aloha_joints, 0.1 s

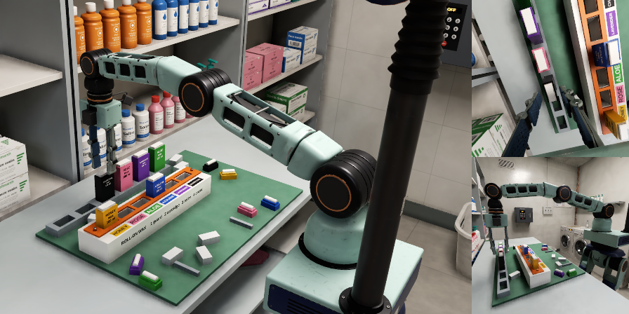R joints 6 71 -1 28 0 82 85, 727 -72 142, 0 -1 -100, -100 1 0, 43. Torso joints 436. Base. Camera -256 915 847, 45 -78 -44, -85 -53 6
[0.097, 1.232, -0.013, 0.483, 0.005, 1.430, 1.484, 0.31, 0.436, 0.000, 0.000, 0.000]

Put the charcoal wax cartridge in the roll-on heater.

[0.099, 1.242, -0.012, 0.535, 0.011, 1.368, 1.490, 0.31, 0.435, 0.000, 0.000, 0.000]
